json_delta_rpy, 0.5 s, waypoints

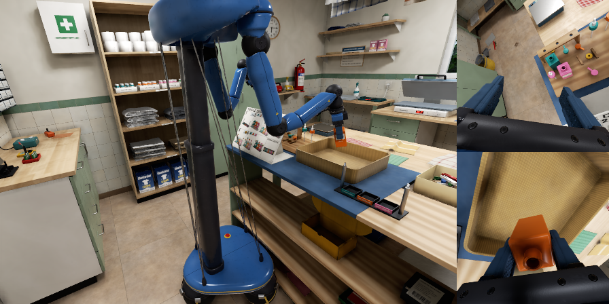R 523 -339 193, 29 -8 -95, 77 61 18, 56. L 493 288 384, 67 12 -73, -45 -73 -52, 94. Base. Camera -523 -1001 555, 46 81 -36, 86 -51 -5

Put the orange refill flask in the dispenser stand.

{"right": {"position": {"x": -88.5, "y": -179.0, "z": -7.6}, "rotation": {"roll": 1.9, "pitch": 5.2, "yaw": -21.2}, "grip": 0.49}, "left": {"position": {"x": 0.1, "y": 0.0, "z": 0.0}}, "base": {"forward": 0.0, "left": 0.1, "turn_left": 0.0}}
